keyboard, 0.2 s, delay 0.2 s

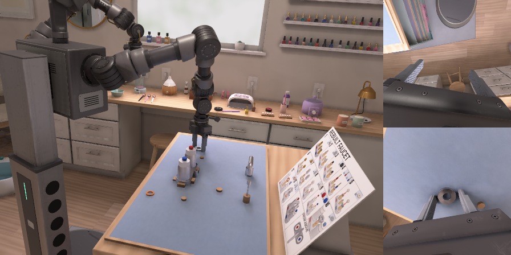R 71 596 1287, 0 100 0, 62 0 -79, 54. L -278 319 1589, 0 100 0, -83 0 56, 110. Base. Camera 619, 2 36 93, 100 -6 0

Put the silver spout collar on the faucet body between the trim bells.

R> x23
